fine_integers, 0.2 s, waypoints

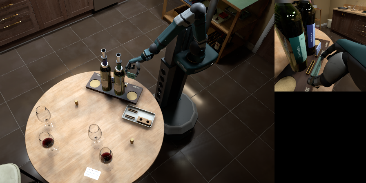R -29 -507 129, 38 -48 -79, -80 -60 -2, 37, tips 15 10 124, 15 80 126, 6 45 62. Base. Camera 893 -1102 1451, -47 34 -81, 53 85 4
-2876,-50666,12935,24464,-12419,8423,3715,1503,1001,12434,1525,7982,12551,626,4450,6244,0,0,0

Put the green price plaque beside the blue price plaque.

-3334,-54662,11823,24866,-12689,8455,2211,1591,2146,12354,1621,6721,12428,625,4402,6310,-3,0,-1
